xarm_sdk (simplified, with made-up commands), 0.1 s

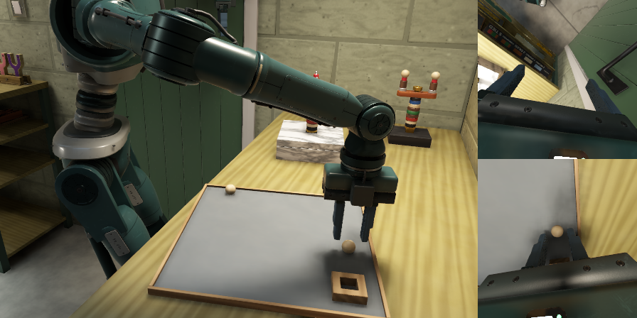R 486 -495 49, 0 0 -100, 97 -23 0, 36. L 330 350 305, 0 0 -100, 0 100 0, 110. Base. Camera 220 -1041 436, 11 91 -40, 99 -12 1
right.set_servo_cartesian([486.3, -494.6, 49.3, -179.9, 0.1, 76.8])
right.set_gripper_position(275)
left.set_servo_cartesian([330.0, 350.1, 305.1, -180.0, 0.0, -179.9])
left.set_gripper_position(850)
base.move(0.0, 0.0, 0.0)

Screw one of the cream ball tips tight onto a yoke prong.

right.set_servo_cartesian([486.3, -494.6, 34.3, -180.0, 0.1, 76.8])
base.move(-0.2, -0.1, 0.0)
